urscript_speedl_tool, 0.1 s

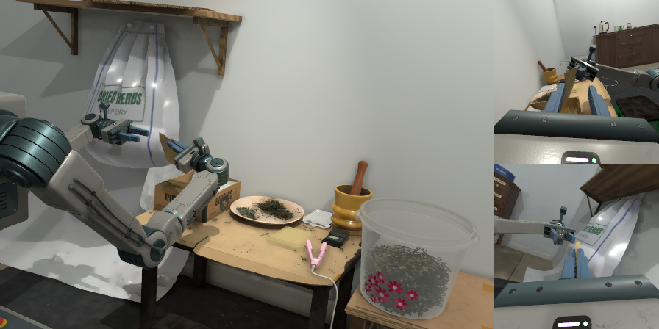R -212 369 1545, -76 -22 61, 62 -52 58, 2. L -326 365 1601, 90 0 -44, -42 26 -87, 40. Camera 623, 2 26 97, 100 -9 0

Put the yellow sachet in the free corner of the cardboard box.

speedl(in_tool([-0.027, 0.080, -0.029, -0.35, -0.66, 0.44]), a=5) # right
rq_move(255) # right
speedl(in_tool([0.001, 0.016, -0.084, 0.00, 0.00, 0.00]), a=5) # left
rq_move(163) # left
